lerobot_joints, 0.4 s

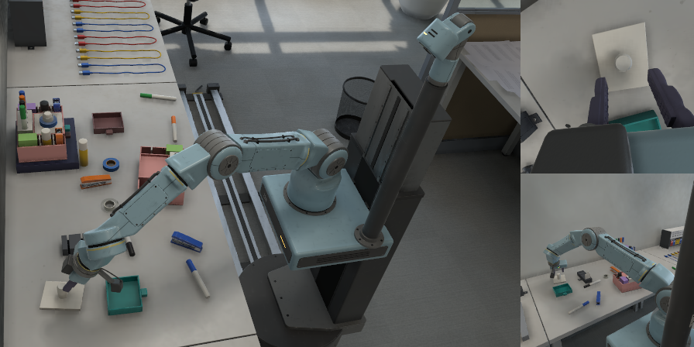R joints -18 64 7 56 -45 47 42, 785 224 80, 45 -10 -89, -22 -98 0, 44. Torso joints 476. Base. Camera 774 1123 1313, -32 -67 -67, -95 28 16
{"j1.pos": -17.8, "j2.pos": 64.4, "j3.pos": 7.3, "j4.pos": 55.9, "j5.pos": -45.5, "j6.pos": 46.9, "j7.pos": 42.0, "grip.pos": 61, "t1.pos": 476.3, "forward.pos": 0.0, "left.pos": 0.0, "turn_left.pos": 0.0}

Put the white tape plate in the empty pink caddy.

{"j1.pos": -17.6, "j2.pos": 65.9, "j3.pos": 6.9, "j4.pos": 54.9, "j5.pos": -45.6, "j6.pos": 46.0, "j7.pos": 42.1, "grip.pos": 61, "t1.pos": 476.2, "forward.pos": 0.1, "left.pos": -0.1, "turn_left.pos": 0.0}
